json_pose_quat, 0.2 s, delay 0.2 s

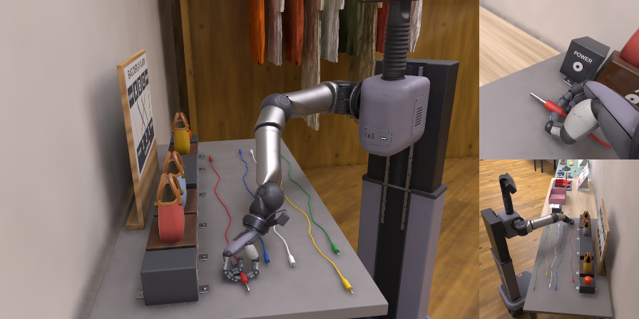R 688 -17 -2, 25 41 -88, 86 -51 0, 3, tips 15 27 90, 15 48 92, 5 36 59, -8 34 52. Base. Camera 1209 509 562, -66 -66 -35, -70 72 -4
{"arm": {"position": [0.688, -0.017, -0.002], "rotation": [0.123, -0.843, -0.477, -0.216], "gripper": 0.003, "thumb": [0.015, 0.027, 0.090], "index": [0.015, 0.048, 0.092], "middle": [0.005, 0.036, 0.059], "ring": [-0.008, 0.034, 0.052]}, "base": [0.000, 0.000, 0.000]}

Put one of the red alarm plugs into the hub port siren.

{"arm": {"position": [0.688, -0.017, 0.006], "gripper": 0.000, "thumb": [0.015, 0.032, 0.088], "index": [0.016, 0.043, 0.089], "middle": [0.005, 0.036, 0.054], "ring": [-0.008, 0.034, 0.049]}}
